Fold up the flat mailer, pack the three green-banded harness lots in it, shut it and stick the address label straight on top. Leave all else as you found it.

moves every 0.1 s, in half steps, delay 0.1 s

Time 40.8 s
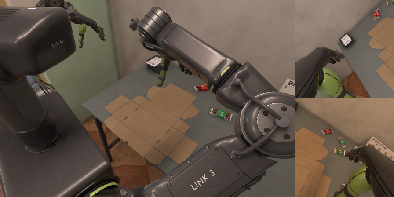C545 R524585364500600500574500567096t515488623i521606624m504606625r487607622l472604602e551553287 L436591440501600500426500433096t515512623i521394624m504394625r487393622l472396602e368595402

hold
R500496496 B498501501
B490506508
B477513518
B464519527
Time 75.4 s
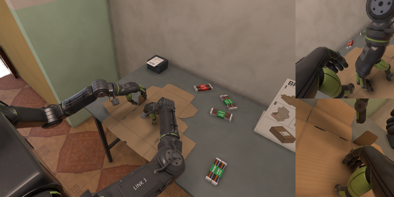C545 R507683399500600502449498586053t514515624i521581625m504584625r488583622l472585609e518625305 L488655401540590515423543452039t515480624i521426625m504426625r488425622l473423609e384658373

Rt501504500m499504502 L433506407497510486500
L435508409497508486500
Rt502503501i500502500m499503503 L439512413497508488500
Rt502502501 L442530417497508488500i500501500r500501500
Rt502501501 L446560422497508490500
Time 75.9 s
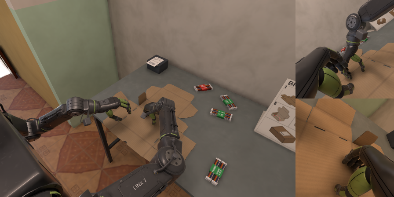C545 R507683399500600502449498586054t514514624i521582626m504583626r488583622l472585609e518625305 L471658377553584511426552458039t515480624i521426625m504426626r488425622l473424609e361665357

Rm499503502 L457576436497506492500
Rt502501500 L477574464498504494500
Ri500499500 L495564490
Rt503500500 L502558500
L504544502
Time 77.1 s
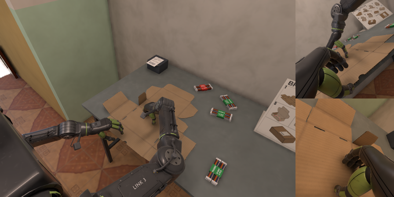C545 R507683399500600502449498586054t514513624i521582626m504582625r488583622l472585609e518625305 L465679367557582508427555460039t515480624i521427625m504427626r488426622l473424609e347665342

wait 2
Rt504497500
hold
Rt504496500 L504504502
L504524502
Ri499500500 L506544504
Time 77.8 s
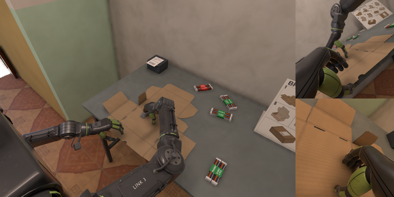C545 R507683399500600502449498586054t515513624i521582625m504582625r488583622l472585609e518625305 L466680367557582508427555460039t515480624i521427625m504427626r488426622l473424609e347665341

Rt504496501 L506544506
Rm499506502 L507528509
Rt505495501 L515514517
L520504524
Rm500506501 L520500526
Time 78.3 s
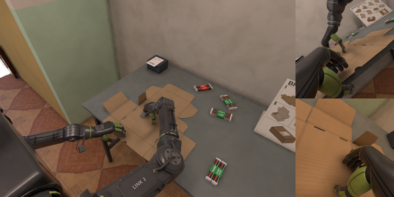C545 R507683399500600502449498586054t515513625i521582625m504582625r488583622l472585609e518625306 L468687371557582508427555460039t515480624i521427625m504427626r488426622l473424609e349666343

Rt505494500 L518500521
L513490513
L506480504i500499500r500502500l500502500
Rm499507502 L504470504t500494500i500502500m500502500r500506500l500506500
Rt505493501 L506466506t501486498i500505499m500504499
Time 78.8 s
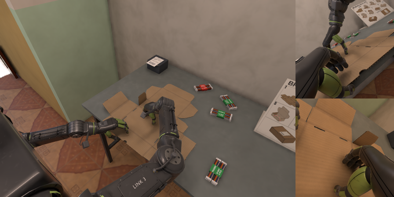C545 R507683399500600502449498586055t515513624i521582625m504582625r488583622l472585609e518625306 L470684373557582508427555460041t515483624i521427625m504427626r488428622l473426610e352666346

L509464511t502476495i500510498m500506498
L513462515t502473493i500511498m500506498
L517462519500500504500t501484496i500504499m500502499
Rt506492500m500507502 L520466522497500508500t499508502i500493502m500497502r500497500l500497500
L524468524501496508500t499514503m500496502
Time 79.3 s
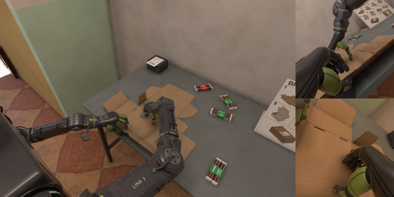C545 R507683399500600502449499586054t515513625i521582625m504582625r488583622l472585609e518624306 L473675377554584507425552459022t516470623i521435624m504432624r488431622l473429610e356666353

Rt506491500i501500500 L526472526505494510500t498513502i500493501m500496501r500496500l500496500e544502528
Rm500508502 L528476526515488509500i500497500e547508510
L528480528525484508500t497499500i500497500m500497500r500497500l500498500e551514490
Rm499508502 L530486530522488506500t496495499m500498500e547512492
Rt503493500 L530494532512494503500i500498500m500497500r500498500l500498500
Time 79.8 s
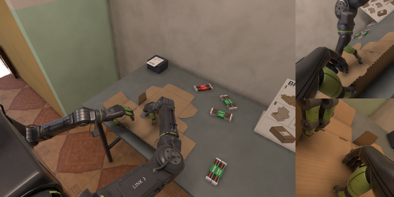C545 R507683399500600502449499586057t517511625i521582625m504582625r488583622l472585609e518624306 L479669383547585522425552459047t517489625i521427625m504427625r488427622l473425610e366667355

L529502534t496492499
L529506534i500498500m500498500r500498500l500497500
Rt502494500 L527510534t497493499
Rt501495500 L526516532i500498500m500499500r500498500
L526522530t498493499m500499500
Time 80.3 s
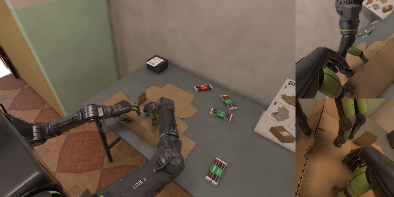C545 R507683399500600502449498586058t517509624i521583625m504582625r488583622l472585609e518625306 L486670391546585525426553459046t515485624i521425625m504424625r488424622l472422610e375667358

Rt501496500 L524526528
Rt500496500i500499500 L516520521t498493499
Rt500497500
Rt500497500m499508502 Lt498492500
Rt500497500 Lt498492500
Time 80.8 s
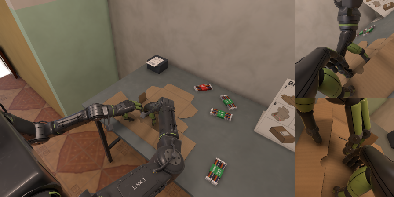C545 R507683399500600502449498586058t516510624i521583625m504583625r488583622l472585609e518625306 L488673394546585525426552459046t515485625i521424625m504424625r488423622l472422610e377667359

Rt499497500m499507502 Lt498491500
Rt499498500
hold
Lt499491499
Lt499490499
Rt499499500m500507502
Ri500498501 L506508506
L500494500t499490498
Rt498500501 L494476494t499489498
L489454487
Rm500506502 L485442485t499497499
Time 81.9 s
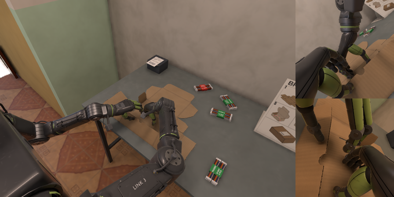C545 R507683399499600502450498586058t516510624i521582626m504583625r488583622l472585609e518625305 L487670393546585525426552459039t514477624i521424625m504424625r488423622l472422610e376666359

L465456489500496502500t499500500
Rt497500500 L436482497498492504500t501506501
Ri500498500 L395500514496484506500t501508501
Rt497501500 L363504527493478508500t501507501
L367506532493478510500
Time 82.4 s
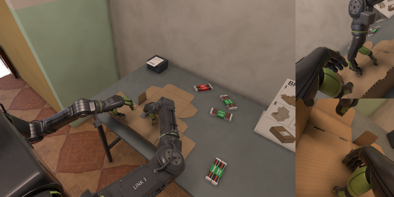C545 R507683399499600502450498586058t516510625i521582626m504583625r488583622l472585609e518625305 L468661393541587528428550451042t515480624i521424625m504424625r488423622l472422610e360664358

Rt496502499i500498499 L389510529493480511500e408468493
Rm501506502 L438524523493486510500e444478496
L484540519495494508500e483494493
Rt496503500 L511552519496498506500e507506492
L520552522496500506500
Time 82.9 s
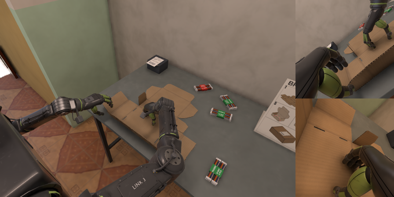C545 R507683399500600502450498587057t516510624i521581625m504583625r488583622l472585609e518625305 L449666398532590528432543441044t515483624i521424625m504424625r488423622l472422610e347660356

Ri500500501 L526534528498502506500
Rt495503500 L531514535498506506500
Ri500501500 L539502539496510506500
Rt495504500 L545498540493512508500
L551494534493514508500
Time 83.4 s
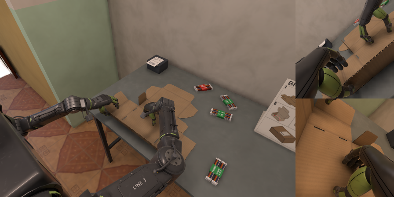C545 R507683399500600502450498587057t516510624i521581625m504583625r488583622l472585609e518625305 L456674407528593523427537443045t515484624i521424625m504424625r488423622l472422610e356659365

Ri500502500 L556492526493518510500
Rm500505503 L557490511493520510500t501498500
Ri500502501 L559488493495522510500t501497500
Rt495505500m500505503 L556490476495526510500t502496500
L549492466495526512500
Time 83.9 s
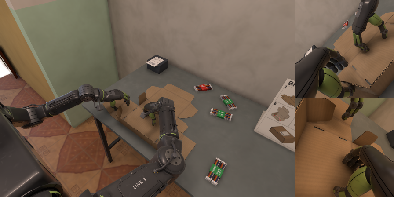C545 R507683399500600502450498587058t516510624i521582625m504583625r488583622l472585609e518625305 L469672410524596514416527453046t514485624i521424625m504424625r488423622l472422610e367655375

Rt495505500 L541496459495524512500
Rm500505502 L535502459495522512500t502497500
L529504460495520510500
L521506462496516506500
Rm500504502 L511508461498510504500
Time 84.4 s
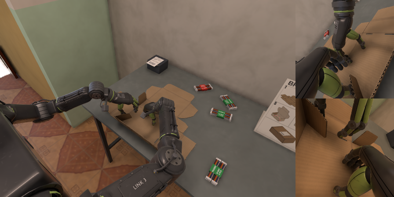C545 R507683399500600502450498587057t515511625i521582626m504583626r488583622l472585609e518625305 L479671399516599505405516472043t515482624i521424625m504424625r488423622l472422610e378652380

Rt495505499 L505510462500506504500
Ri501501499 L502510476500504502500t501500500
Lt501501500
hold
Ri499500500 Lt501502500
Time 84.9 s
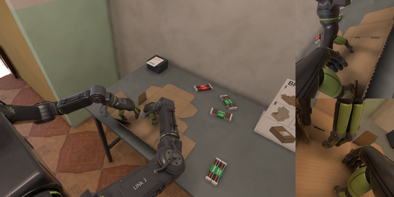C545 R507683399500600502450498586057t514511624i522583625m504583625r488583622l472585609e518625305 L480673391514599504403514478042t515481624i521424625m504424625r488423622l472422610e380654379

Rm500503502
Rt496505500 L502500502t501502500
Ri500499500
Lt500502500
hold
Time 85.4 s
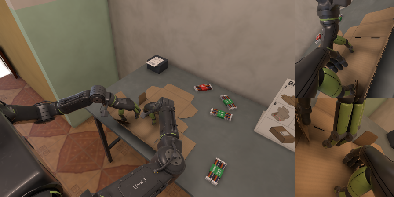C545 R507683399500600502450498586057t514511624i521583625m504583625r488583622l472585609e518625305 L480673391514599504404514478043t516482624i521424625m504424625r488423622l472422610e380654379

Rt497505500
Ri500499501
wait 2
Lt500502500
hold
Lt499501500
Rt498505500m501503502 L500502500
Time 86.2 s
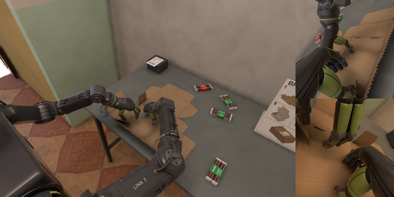C545 R507683399500600502450498586057t514511624i521583626m504583625r488583622l472585609e518625305 L480673391514599504404514478045t515483624i521424625m504424625r488423622l472422610e380654379

hold
hold
Ri500498500m500502502
R501526490
R503502490 Lt501500501
R503478490i500498499 L502500502
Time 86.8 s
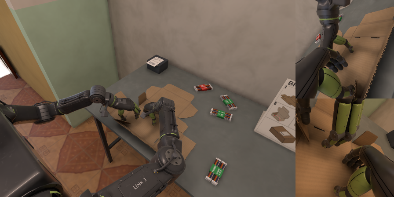C545 R507683399500600502450498586054t513514624i521582626m504583626r488583622l472585609e519624305 L480673391514599504404514478045t514483624i521424625m504424625r488423622l472422610e379654379

R501458492496498500500t501499500i500500499
R498448496t502496500i500501500m500498499e512472501 L498490504500496498500
R498456496m500498498e510474503 L494478522503490490500t501500500
R503470492502502500500t502502500i500498500m500498498r500497500l500497500 L489462533505482484500
R513482483504508500500t501509499i500495500m500497499 L478440528505476484500
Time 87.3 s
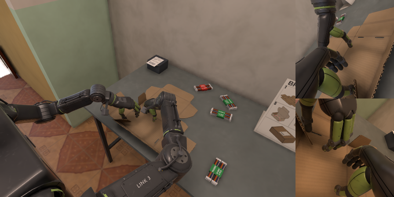C545 R507674398500600500449500586055t514512624i521582625m504583626r488583622l472585609e523619303 L480670395518598506405519473044t515483625i521424625m504424625r488423622l472422610e377654379

R528490470508518501500t500504500m500495500r500495500l500496500 L477434514505478488500r500499500l500499500
R546492451512530501500t500501500m500495500l500497500 L484446505503484492500t500500499
R563494433518540501500t500501500i500496500m500495500r500495500l500496500 L511472489502502500500t500502499i500498500m500498500r500498500l500498500
R574494420522550504500t500501500i500499500m500499500l500496500 L555500466501524510500
R583496410526556504500t501512498i500493499m500497499r500495500l500494500 L595522445501546518500t500503500i500497500m500497500r500498500l500497500
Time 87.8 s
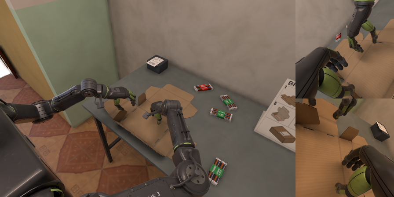C545 R519671386501599511473490596043t515518624i521575625m504577625r488576622l472579609e535621280 L479658397523597510410525465046t515484624i521423625m504423625r488422622l472420610e381652381

R588496407528562504500t500502500i500497500m500496500l500498500 L624534429500562524500r500498500
R588496405528562504500t500503500i500496500m500495500r500495500l500496500 L634540424500568524500t500503500i500497500m500497500r500497500l500497500
R581496410528560504500t499501501i500497500m500496500r500496500l500496500 L628542428500564522500t500502500
R577498416526556504500i500496500m500495500r500495500 L607544438499554518500t500502500i500498500m500498500r500497500l500498500
R572498423522552504500t500503500i500496500m500496500r500496500l500495500 L572548455499538512500
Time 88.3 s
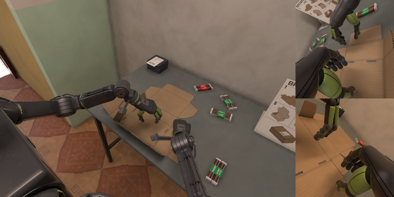C545 R540670365508594532521467592033t515524624i521570625m504572625r488570622l472573609e537626251 L508668381506600502401506514053t515487624i521419625m504419625r488419622l472416610e410643381

R565498433520548502500t500504500i500496500m500496500r500495500l500495500 L540552475500522506500t500501500i500499500m500499500r500499500
R553498444516538501500t500504500i500496500m500495500r500496500l500495500e480516450 L515556491500510502500
R537502459512528501500i500496500r500496500l500496500e487508467 L502554498
R520508479506516500500t500504500i500496500m500496500e491508485 L498546500
R507522492t501505499i500498500m500499500 L498536500
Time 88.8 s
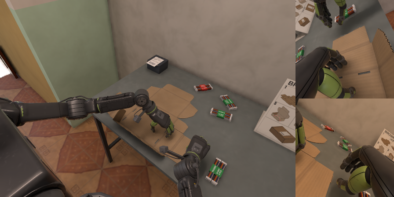C545 R557670348520588543555454570020t515529624i521563625m504564625r488563622l472565610e531632233 L519684374499600500406499533055t515488624i521418625m504418625r487417622l472415610e423641373

R498542498500502500500t500500501m500499500 L498526500
R496554502t501507498i500496499m500498499 L494530500
R498536504t500499500i500499500m500499500 L494530502
Rt500507498i500497499m500498500 Lm500498501
Rt499497501i500502501m500500501 Lt500497501i500498501m500497501
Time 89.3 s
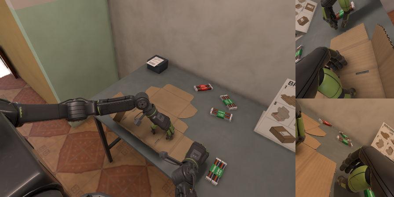C545 R557679347521588543556453569011t516535623i521560625m504562625r488562622l472564609e528637234 L520685374500600501406500533056t515491624i521419625m504419625r487417622l472415610e424641373

Rt500503500i500499500m500499500 L492530501
Rt500497501i500502501 Lt500496501m500496501
hold
R500500504 Lt500495500i500497500
R500502506 Li499496500
Lm500497500
Lt500495500
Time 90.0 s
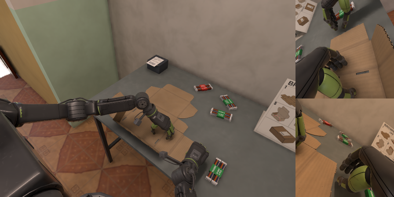C545 R557679348521588543556453569013t515533624i521561626m504561625r488562622l472564609e528637235 L520685374500600500406500533057t515490624i521419625m504417625r487417622l472415610e424641373

Lt500494501m500497501
hold
Li500496501
L494534502t500494500i500496500
L492536501t500495500i500501500m499500500
L492536501t500489499i500505500m500503500
Lt501483498i500509499m500505499
hold
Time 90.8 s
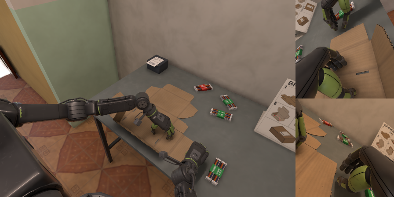C545 R557679348521588543556453569013t515533624i521561626m504561625r488562622l472564609e528637235 L520685374500600501406500533058t515491625i520419625m504417625r487417622l472415610e425641372

Lt501483499i500507500
R500502502 Lt501488499i500503500m500499500
R500506502 L492534501500500500500t501491500i500502500
R502510504 Lt500493500i501500500m500497501
R502512504 Lt500494500
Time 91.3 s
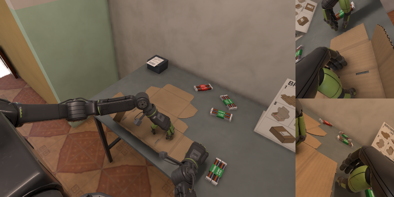C545 R557680348521588543556453569013t515533624i521561626m504561625r488562622l472564609e528638235 L520685374500600501406500533055t515490624i520420625m504420625r487417622l472415610e424641373

R500512502 Lt500495500i500499500
R498512502 Lt500496500
R498510504
R500512502
R502498502t500497501 L500500502t500496501
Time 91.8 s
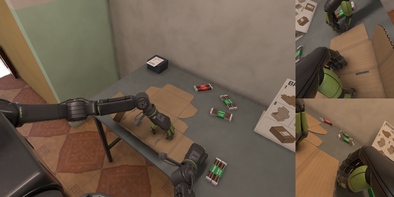C545 R557683348521588543556453568012t515535624i521561626m504561625r488562622l472564609e527640235 L520685374500600501406500533056t515491624i521420625m504420625r487417622l472415610e424641372

hold
R500498502t499496501
Rt499496501 Lm500499500
hold
hold
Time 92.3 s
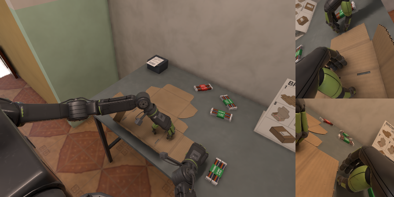C545 R557682348521588543556454569013t515534624i521561626m504561625r488562622l472564609e527639235 L520685374500600501406499533054t515488625i521419625m504419625r487417622l472415610e425640373

R490504501t499496501 L490520499500500498500t500501499i500499500m500499500
R484506505500500498500 L484534501
R479506508t499495501 L482536501t501501500
R481504513t500494501 L486536503
R483504515t501493502 Lt502503501
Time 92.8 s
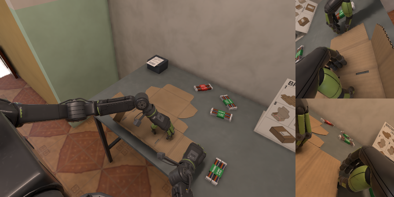C545 R555682349522588543556453568011t512535624i521561626m504561625r488562622l472564609e526641236 L520685374501600502406501533054t513486623i520417625m504417625r487417622l472415610e424641373

R483504517t504492502 Lt503504502i501501501
R485504515t507492502 Lm500501501
Rt511492502 Lt503504502
Rt513492503 Lt504505501
Rt515493503 Li501500500
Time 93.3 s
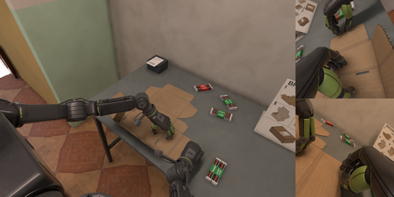C545 R554682350523588542556453568013t506533623i521561626m504561625r488562622l472564609e526642238 L520685374501600502406500533054t514487624i521418626m504418626r487417622l472415610e424641373

R487506509t517493503
R483500513t518493502 L488538501t504506501i501499500
R479494516t520493502 Lm500500499
R479484516t520494501 L490536499t505504501
R481474515t521497501 L492536497496500500500i501495501m500498500
R481468515t521499500 L492536497
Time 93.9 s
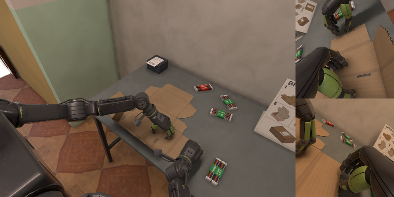C545 R553681351523588542555453569018t509528625i521561626m504561625r488562622l472564609e526642238 L520685374500600502406500533057t513493625i522424625m504418625r487417622l472415610e424641373

R479470516t522501500 Lt506497500i500490500
R477472518t523502499 Lt506495500i500488500
R474474520t524503499 Lt506494500i500487500
R472476522t525504498 Lt507492500i500489500
R472480524t526504498 Lt507491500
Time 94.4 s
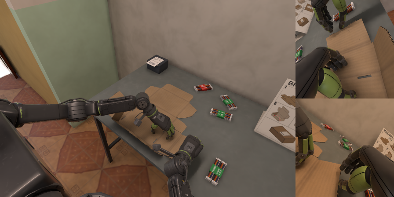C545 R551672352524588541555453569018t510529624i521561626m504561625r488562622l472564609e528639239 L520685374501600501406500534062t513495624i521418625m504417625r487417622l472415610e424641373

R470484526t525504498 L490536499t507490501
R472490526t523502499 L490536499t507489501m500500501
R478502522 L490536499t507488501i500497501
Rt514494501 L490536501t508487501i500503501
Rt493496502 Lt508487500i500507500
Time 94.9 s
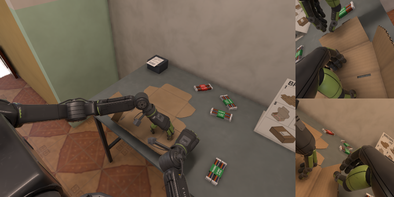C545 R545668356521588542555453569011t533536622i521561626m504561625r488562622l472564609e529640242 L519685374501600502406500533065t514494624i521410625m504416625r487417622l472415610e424641373

Rt484498502 Lt507486500i500508500m500502501
R502498500t483499502 Lt506486500i500507500m500503501
Rt488500500 Lt506485500i500506500
Rt493500500 Lt506484499m500503500
Lt506483499i499505499
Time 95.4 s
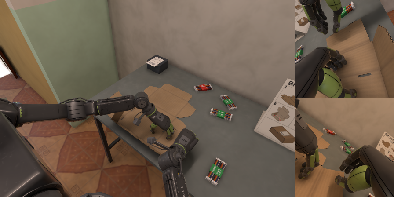C545 R546668356522588543556453569014t518532625i521561626m504561625r488562622l472564609e528640242 L519685374501600501406500534061t515493624i521418625m504416626r487417622l472415610e424641373

R510494495e509486493 Lt506482499m500504500
R525484482
R538482473 Lt506481499i500499500
R541490469 Lt506480499i501497501m499505500
R532518474
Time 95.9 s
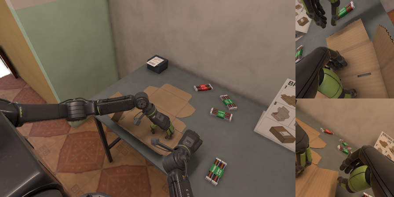C545 R551665352522588543555453568014t515532625i521561626m504561625r488562622l472564609e531634237 L519685375501600501406500534059t515493624i520421625m504416625r487417622l472415610e424641373

R521554484500496500500 Lt506479499i500498501
R511568493 Lt506479498i500498500m500504500
R502558500 Lt505479498i500498500
R498536504 Lm500501500
R500516502 Lt505479498
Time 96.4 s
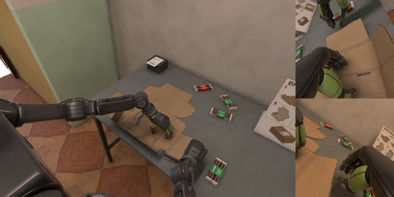C545 R555677349521588543554453570014t515532625i521561626m504561625r488562622l472564609e528638235 L519685375500600501406500534056t516490624i521418625m504420625r487417622l472415610e424641373

Lm500500501
R502502502 Lt505479498m501499500
Lt505478498m501499501
R500508502 Lm501498501
R500520502
R500526504 Lm500498501
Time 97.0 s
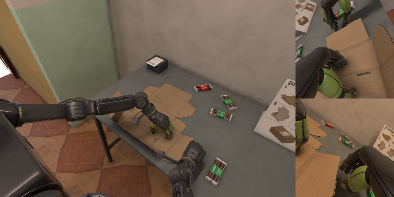C545 R554680349521588543554453569014t515532625i521561626m504561625r488562622l472564609e527639235 L519685375500600501406500533056t516490624i521418625m504420625r487417622l472415610e424641373

R498518506 Lt504478498m500497501
R493510508
R491508509t500499500 Li500499501
R485506515 Lt504478498m500496501
R479504518e501504514
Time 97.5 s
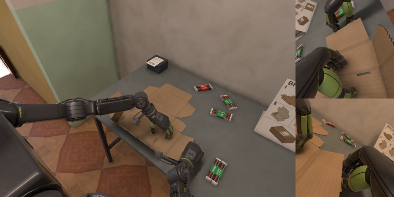C545 R553682350522588543555452569012t515534624i520561625m504561625r488562622l472564609e525643237 L519685375500600501406500533055t516488625i521418626m504419625r487417622l472415610e424641373

R478504520t501497501i501500500e501504514 Li500499500
Lm500497500
Lt504480497m500497500
R485510515 Li501497500
hold
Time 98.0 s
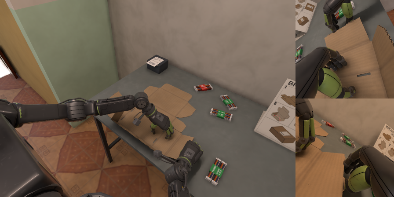C545 R552682350522587543555452568015t514531625i520561625m504561625r488562622l472564609e525643237 L519685374500600501406500533053t515486624i520419625m504417625r487417622l472415610e424641373

R483506517i502501500 Lt504483498i501497500
R479498518 L498536494
R479490518t502500499 L501536492t503485498m500499500
R481486517i503501500 L501536492i501497500
R485486515496496502500i503501501 L501536492t503486499i502497501m500499501
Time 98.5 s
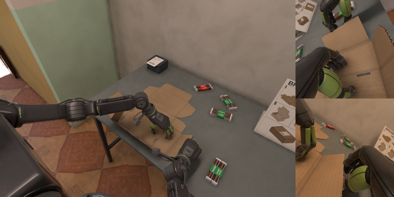C545 R550678352522587544555452568014t515532624i520561625m504561625r488562622l472564609e526642238 L519685374500600501406500533053t515486624i520419625m504417625r487417622l472415610e424641373

R489484513i502502501
R491484513t500506499i500498500m500499500 Lt503486499i502496501m500500501
R491482513t500512497i499495498m500498499 Lt503486499
R489478511t500515496i499493498m500497499 Lt503487499
R489476511t499496502i499502501m500501501 Li501495500
